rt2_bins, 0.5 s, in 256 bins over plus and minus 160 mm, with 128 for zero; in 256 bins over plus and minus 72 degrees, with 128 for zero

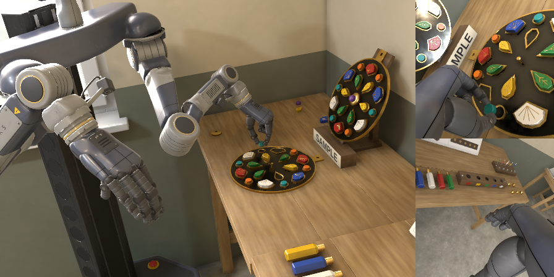R 478 -351 313, 0 0 -100, 100 0 0, 96, tips 15 -12 123, 21 106 124, 4 106 125, -13 107 122, -28 104 102. L 372 347 44, 0 1 -100, -99 -11 0, 5, tips 15 -33 124, 16 -60 125, 6 -45 63, -10 -42 56, -22 -42 51. Base. Camera 969 -790 752, -51 72 -47, 84 52 -12

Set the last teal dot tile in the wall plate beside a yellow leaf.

0 128 128 128 128 128 128 0 128 128 128 128 128 128 128 128 128 128 128 128 128 128 128 128 127 120 128 128 128 255 128 128 128 128 128 128 128 128 128 128 128 128 128 128 128 128 128 128
